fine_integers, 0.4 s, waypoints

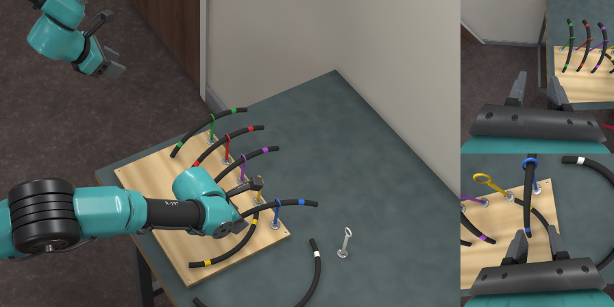R 785 -156 904, 49 13 -86, 24 -97 0, 38. L 592 251 1041, 70 10 -71, 14 -99 0, 38. Camera 480 -1092 2328, 19 61 -77, 97 -26 3
78473,-15552,90416,-29458,-3603,-8005,3789,59194,25128,104082,-28427,-2039,-11767,3789

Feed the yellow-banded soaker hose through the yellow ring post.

77703,-18454,89416,-29511,-3575,-7931,3789,59272,25052,104160,-28385,-2129,-11765,3789
